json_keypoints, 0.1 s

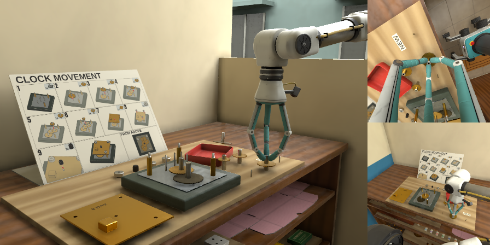R 460 -240 51, 0 0 -100, -55 83 0, 7, tips 0 -9 199, 9 5 199, -10 5 199. Base. Camera 31 577 320, 65 -73 -20, -75 -67 0
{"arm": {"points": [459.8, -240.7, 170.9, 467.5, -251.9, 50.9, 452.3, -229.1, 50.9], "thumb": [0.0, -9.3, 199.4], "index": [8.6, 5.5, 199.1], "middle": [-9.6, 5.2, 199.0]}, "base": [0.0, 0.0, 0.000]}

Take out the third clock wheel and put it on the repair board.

{"arm": {"points": [459.6, -240.6, 170.6, 465.2, -248.7, 50.6, 454.2, -231.9, 50.6], "thumb": [0.0, -6.2, 198.3], "index": [4.2, 3.8, 197.6], "middle": [-4.0, 1.9, 197.1]}, "base": [0.1, -0.1, 0.000]}
